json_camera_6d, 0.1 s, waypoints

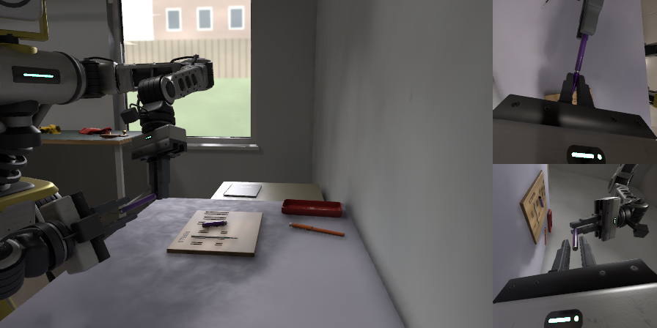R -210 80 629, 51 -25 82, -38 -93 -5, 19. L -166 55 701, 8 97 -22, -81 19 56, 9. Base. Camera 334, 0 -98 -19
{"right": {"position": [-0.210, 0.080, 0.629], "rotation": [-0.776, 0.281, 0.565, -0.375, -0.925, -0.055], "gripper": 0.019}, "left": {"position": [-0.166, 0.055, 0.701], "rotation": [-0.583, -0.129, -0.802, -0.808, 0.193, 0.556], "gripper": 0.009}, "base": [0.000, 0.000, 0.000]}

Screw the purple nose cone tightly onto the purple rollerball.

{"right": {"position": [-0.209, 0.079, 0.629], "rotation": [-0.365, 0.799, 0.477, -0.779, -0.543, 0.314], "gripper": 0.019}, "left": {"position": [-0.166, 0.056, 0.700], "rotation": [-0.584, -0.131, -0.801, -0.807, 0.194, 0.557], "gripper": 0.000}, "base": [0.000, 0.000, -0.001]}
